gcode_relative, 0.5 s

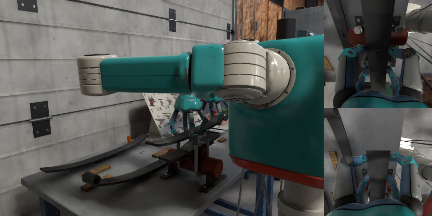R 334 -63 171, 1 -15 -99, -80 59 -10, 58, tips 0 -36 122, 36 0 122, 0 35 122, -36 0 122. L 308 124 163, 0 -1 -100, -60 -80 1, 58, tips 0 36 123, 36 0 123, 0 -36 123, -36 0 123. Base. Camera -201 705 381, 72 -67 -17, -68 -73 -3

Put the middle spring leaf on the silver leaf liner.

T1 G91 G1 X0.3 Y-0.1 Z-4.8 A0.0 B0.0 C0.0 S43.2
T2 G91 G1 X-0.1 Y0.2 Z-5.5 A0.0 B0.0 C0.0 S43.2
T2 M100 (index) 0.0 1.0 0.0
T2 M100 (ring) 0.0 1.0 0.0
